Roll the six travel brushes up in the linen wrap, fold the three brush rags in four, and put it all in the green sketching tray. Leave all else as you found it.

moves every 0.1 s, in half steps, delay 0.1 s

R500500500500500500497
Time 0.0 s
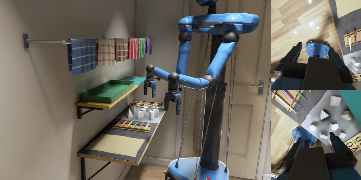C512 R532624746500600500439500579094e600590778 L563624634500600500439500579094e631577673

R503498497499496502500 L506498502499504502500
R509496493499492504494 L516492503497510503496
R515494488496488505500 L524490504497516503500
R520492486496484505495 L528490504497520503500
R522492485495482507500 L532488505496524505500
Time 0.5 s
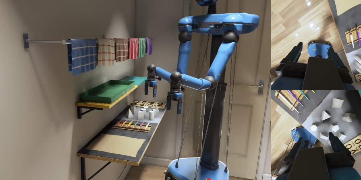C512 R534623744497600498433500574086e602591779 L566622634498600498446500584090e635579674

R521492484495482507497 L534486506494524506497
R521492484495480507500 L534486506494526504500
R518492485495480507497 L534488506495526502500
R514492486497480508500 L531488507494524504500
R510492489497480508496 L531488507495524502496
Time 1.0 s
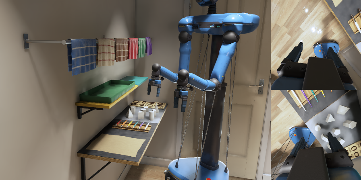C512 R539621739491599493420497561080e608591782 L576619636492600494468503595087e644584679

R508492490498480506500 L530490504494524500500
R505492493500480506496 L528490504494522500500
R502490494500478506500 L526490505493522502500
R502490494500476506496 L526490505493524502496
R502490494502474507500 L527490503492526499500
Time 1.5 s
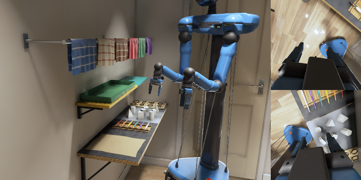C512 R541618737487599490410492543068e610591784 L584616637489599490490509599079e652587683

R502490494501472509496 L527488503492528499500
R500490494501472509500 L526488505491528501500
R500488494504470508495 L528490506491528501496
R501488496504470508500 L528490504489528500500
R501490496503470510496 L527490503490528499500
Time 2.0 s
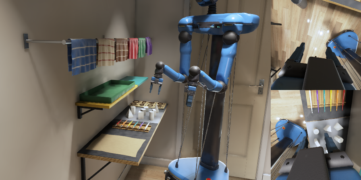C512 R541616735482598488403484516059e611591785 L591613639485598485517517597075e659589687

R501490496503468510500 L524490504490528499500
R501490496503468510496 L524488504489530500495
R499490496503468510500 L526490505491530501500
R499488496505468510496 L524490504491528501500
R499488496506470508500 L522490504489526500500
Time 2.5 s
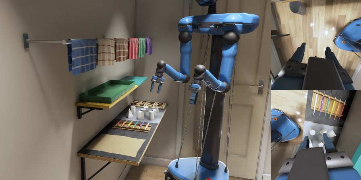C512 R541612734477596484405474482047e613590786 L599610640479596480546527585070e668591693

R501490496504472508496 L520492503492526499496
R501490496504472508500 L520492503492524499500
R499492496504474508496 L520492503491522501500
R499492497504476508500 L518492504491520501500
R501492498502478507495 L516492503494520500496
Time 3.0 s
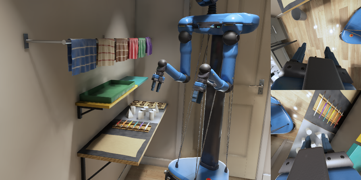C512 R541610733474595482414469459039e613590786 L604608641474594478562534571066e673591697

R501492498502480505500 L514492503494518500500
R501494498502482505496 L514496503494516500500
R501496498502484505500 L512496502496512501500
R501496498501488503500 L510496501498510499500
R501496498501492503500 L506496502498506499500
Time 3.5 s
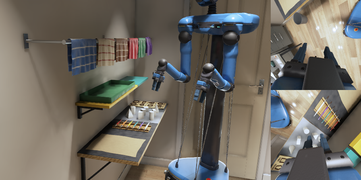C512 R541609732473594479424466444030e614590787 L608606641471593477572537559062e678591700

L502498501498502499497
R500500500500500500500 L500500500500500500497
L500500500500500500497
hold
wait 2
B502503497
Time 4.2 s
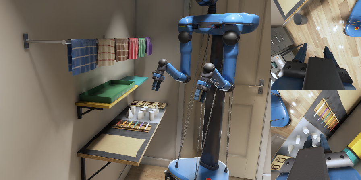C512 R541608732473594479426466442030e614590787 L608606642471593477573537557059e678591701

B504509492
B507515487
B511521483
B514527479
B516532474
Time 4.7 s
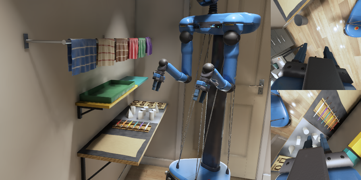C512 R542608731472594480424466445030e617590782 L605605638470593478575538554059e677591693

B519536469
B522540465
B524544462
B526548459
B528551456
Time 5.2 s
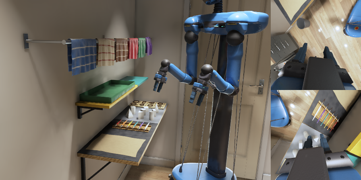C512 R544608721470594483418466455030e624590763 L595605621467593482581538544059e673591667

B530555452
B531557450
B533559449
B534560448
B534561447
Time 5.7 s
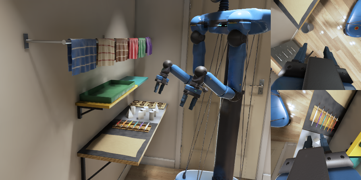C512 R544608707467594489411466471030e631590733 L576606599464593488588538528059e661591631

B534562446
B534562446
B534561447
B533560448
L497500501 B532558450
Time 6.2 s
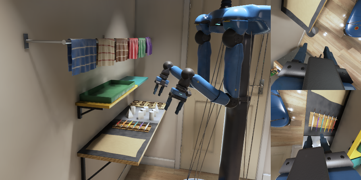C512 R541608692466594497407466490030e631590700 L550606580463593496592537509059e640591593

B531557451
B530554453
B528551456
B526547459
B523544462
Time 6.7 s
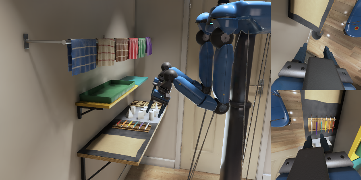C512 R535608679466594503406466508030e626590670 L523606567463593503592537492059e614591563

B521540466
B518535470
B516530474
B513524479
B510519484
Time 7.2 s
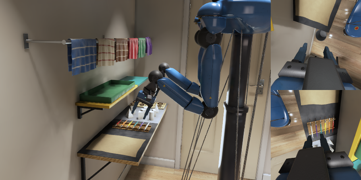C512 R530608671467594507408466520030e619590651 L504606562464593508591537480059e594591546

B506514489
B503508493
hold
hold
hold
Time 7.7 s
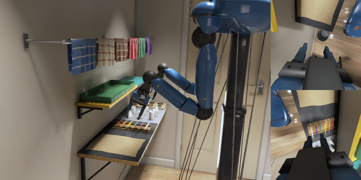C512 R529608669467594509409466523030e617590645 L498606561464593509590537477059e587591542

hold
hold
hold
hold
hold
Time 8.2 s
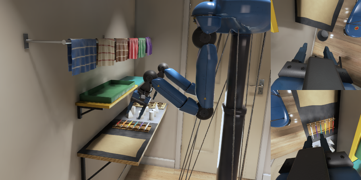C512 R529608669467594509409466523030e617590645 L498606561464593509590537477059e588591542

hold
hold
R500504500 L500504500
R500512500e500512500 L500512500e500512500
R500524500e498526499 L500524500e498526499
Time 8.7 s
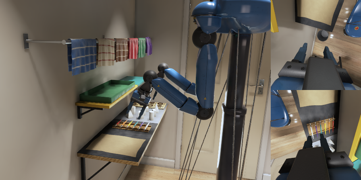C512 R529609669467594509409466523030e617590645 L498606561464593509590537477059e588591542

R500532500e497536501 L500534500e498536499
R500542500e502540501 L500542500e502540501
R500550500e505540498 L500550500e504540499
R500546500e503540499 L500546500e504540499
R500540500e500540500 L500538500e500540500
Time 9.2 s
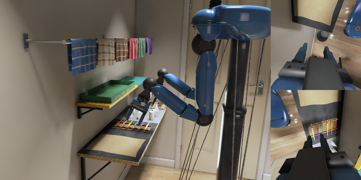C512 R529619669467594509409466523030e617600645 L498617561464593509590537477059e588600542

R500538500e500540500 L501538498e500540500
R500538500e500540500 L500540500e500540500
R500540500e500540500 L500540500e500540500
R500542500e500540500 L500540500e500540500
R500538500e500540500 L500538500e500540500
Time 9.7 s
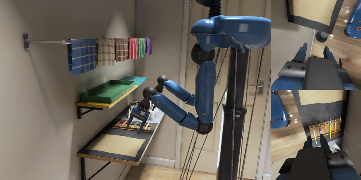C512 R529631669467594509409466523030e618611645 L498628561464593509590537477059e589611542

R500536500e500540500 L500538500e500540500
R500538500e500540500 L500538500e500540500
R500540500e500540500 L502540501e500540500
R500538500e500540500 L500538500e500540500
R500538500e500540500 L500538500e500540500
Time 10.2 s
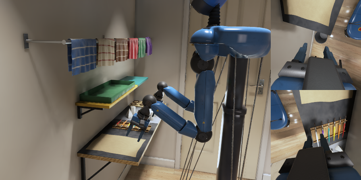C512 R529642669467594509409466523030e618622645 L498639561464593509590537477059e589622542

R500538500e500540500 L500538500e500540500
R500538500e500540500 L500538500e500540500
R500536500e500540500 L500536500e498540499
R500530500e496540501 L500530500e496540501
R500522500e493534502 L500522500e493534502
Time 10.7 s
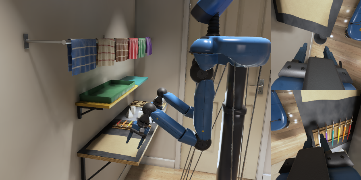C512 R529653669467594509409466523030e617633645 L498650561464593509590537477059e588634542

Re497518501 Le496518501
L500502500
hold
hold
hold
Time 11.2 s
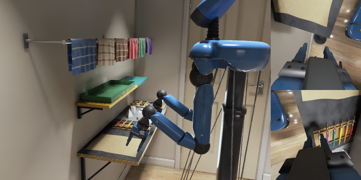C512 R529656669467594509409466523030e616638645 L498653561464593509590537477059e587638542

R497510516499500496500
R493518531497502490500
R491520543496504488500 L500500500
R490522552496504486500
R488526551496502486500
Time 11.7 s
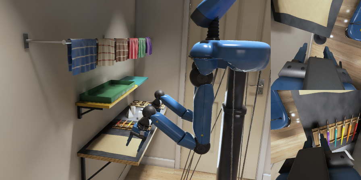C512 R528659675473596507407472525030e611638647 L498653561464593509590537477059e588638542

R488526547496502486500
R488524538499502491500
R491524526500502494500
R493526513
R496524505
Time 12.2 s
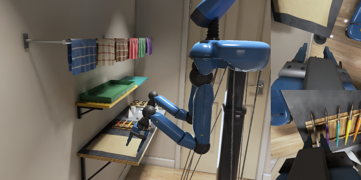C512 R524666687483598505406483528030e601638651 L498653561464593509590537477059e588638542

R497524501
R496524501
R498522499
R497516501
hold
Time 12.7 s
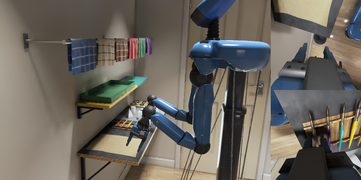C512 R523673687483598505406483528030e602638651 L498653561464593509590537477059e588638542

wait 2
R500500500500500500494
hold
R500500500500500500494
hold
R500500500500500500494
hold
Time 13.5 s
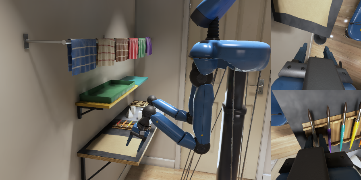C512 R523674688484598505406483528024e602638651 L498653561464593509590537477059e588638542

R500498500500500500494
hold
R500500500500500500496
hold
R500500500500500500496
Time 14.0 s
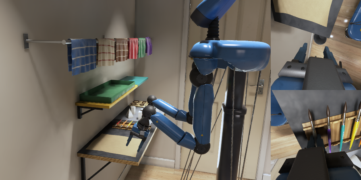C512 R523674688484599505406483528011e602638651 L498653561464593509590537477059e588638542

hold
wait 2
R500486500
R500472500
R501468498
R501470498
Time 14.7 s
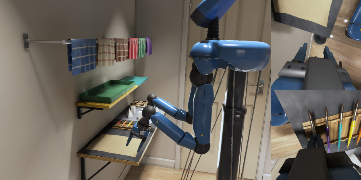C512 R523670688483598505406483528011e601638651 L498653561464593509590537477059e588638542

R497478490
R491484478
R483488460
R475490444
R467492431
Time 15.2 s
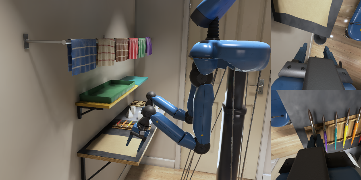C512 R520665681484599505406483528011e599638651 L498653561464593509590537477059e588638542

R462492423
R461494418
R462496416
R461496418497500501500
R464498423
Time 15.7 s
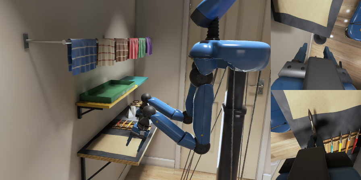C512 R510663659484599506405483528011e593637649 L498653561464593509590537477059e588638542

R464498430
R464502430499500497500
R462506427498500495500
R461508425498498495500
R460510426498498495500
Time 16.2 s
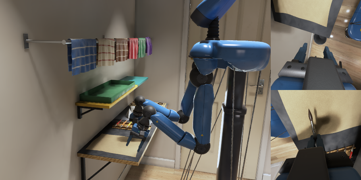C512 R499664638486599505405486528011e583634645 L498653561464593509590537477059e588638542

R462510429496498494500
R464510434496498494500
R468508440498500495500
R474506453498500495500
R480506465
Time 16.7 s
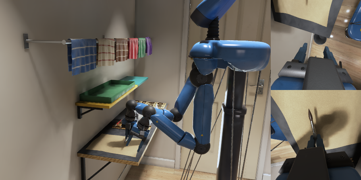C512 R490667620492600502404492527011e570629638 L498653561464593509590537477059e588638542

R490502481
hold
hold
R502500501
hold
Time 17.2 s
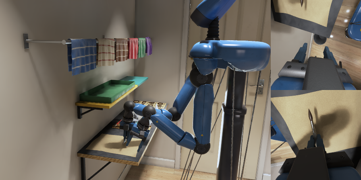C512 R488668616493600502404493527011e567627636 L498653561464593509590537477059e588638542

R500504500
R500506500
R502508501
R503510499
R503512499
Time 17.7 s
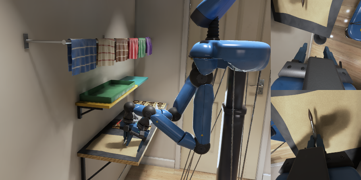C512 R488669616493600502404493527011e567627636 L498653561464593509590537477059e588638542

R502510501
R500510500
R500510500501498498500
R503510499
R503510499500500500500
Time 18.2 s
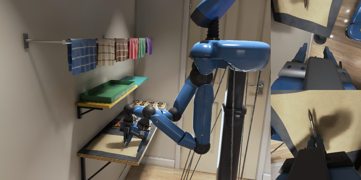C512 R488672616494600502404493526011e568628636 L498653561464593509590537477059e588638542

R502512501
R502510501
R503510499
R503512499
R500510500
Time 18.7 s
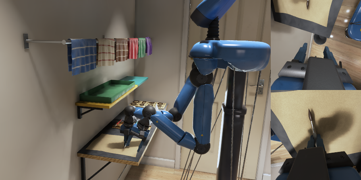C512 R489676616493600502404493527011e569628636 L498653561464593509590537477059e588638542

R500500500
hold
hold
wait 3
R500500500500500500513
hold
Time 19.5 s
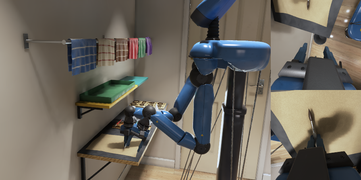C512 R489676616493600502404493527011e569628636 L498653561464593509590537477059e588638542

hold
hold
hold
hold
R500492500
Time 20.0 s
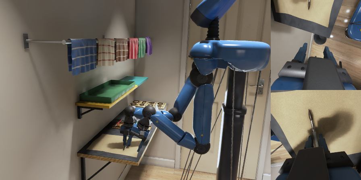C512 R489676616494600502404493527024e569628636 L498653561464593509590537477059e588638542

R500484500
R500478500
R501474503
R507470517501500503500
R511470534501500503503
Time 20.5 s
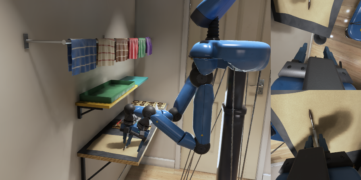C512 R489671616493600502404493527024e568628636 L498653561464593509590537477059e588638542

R514472543501500504500
R513476541501500504500
R510488527
hold
R500498500
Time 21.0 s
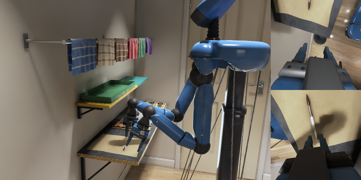C512 R492665626490599502404490527027e572630640 L498653561464593509590537477059e588638542

hold
hold
hold
R507500517501500503500
R511500536502502505500
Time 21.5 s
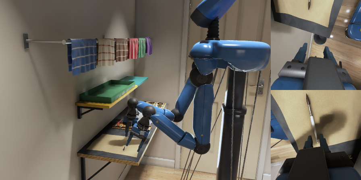C512 R492664626490599503404490526027e572630640 L498653561464593509590537477059e588638542

R515500548502502505500
R517498553502500507500
R520500558502502507500
R520500562502502507500
R521500565502502507500
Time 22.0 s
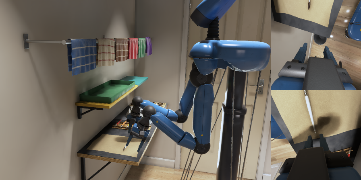C512 R496664641484599505405483528027e580633644 L498653561464593509590537477059e588638542

R521500567502502505500
R521500565502500505500
R521498565
R523500566
R525502566
